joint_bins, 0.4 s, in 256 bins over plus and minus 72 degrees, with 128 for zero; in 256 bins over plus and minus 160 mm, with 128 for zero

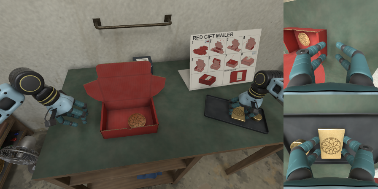R joints 45 69 -55 66 79 -77 -68, 458 -544 20, 0 0 -100, 48 88 0, 54, tips 18 -33 131, 19 37 131, -19 36 131, -19 -34 131. L joints 45 52 -44 108 82 -91 -47, 454 187 128, -1 -34 -94, 1 94 -34, 24, tips 19 20 131, 19 -20 132, -19 -20 131, -19 20 131. Torso joints 657. Base. Camera 131 -11 595, 66 -9 -74, -14 -99 0

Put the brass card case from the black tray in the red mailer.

134 135 133 160 128 111 143 88 128 128 128 128 128 128 128 128 128 128 128 128 128 128 128 128 128 128 128 55 128 128 128 128 128 128 128 128 128 128 128 128 128 128 128 128
